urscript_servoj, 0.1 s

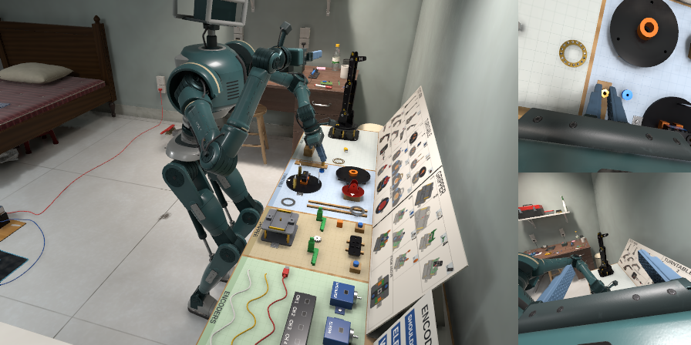R joints 55 48 -11 126 -72 58 -10, 381 -108 1293, 29 95 -7, 95 -29 9, 110. L joints 62 38 -87 112 -141 79 78, 464 121 824, 43 0 -90, 0 -100 0, 11. Torso joints 393. Base. Camera 602 -1325 1547, -24 84 -49, 96 29 2
servoj([0.9541, 0.8411, -0.1930, 2.1967, -1.2515, 1.0147, -0.1741]) # right
rq_move(0) # right
servoj([1.0795, 0.6598, -1.5204, 1.9475, -2.4603, 1.3734, 1.3637]) # left
rq_move(229) # left
set_torso([0.393])
set_base([0.000, 0.000, 0.0000])

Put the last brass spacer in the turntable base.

servoj([1.0953, 0.6647, -1.5067, 1.9664, -2.4391, 1.3952, 1.3600]) # left
rq_move(255) # left
set_base([0.000, 0.000, -0.0001])
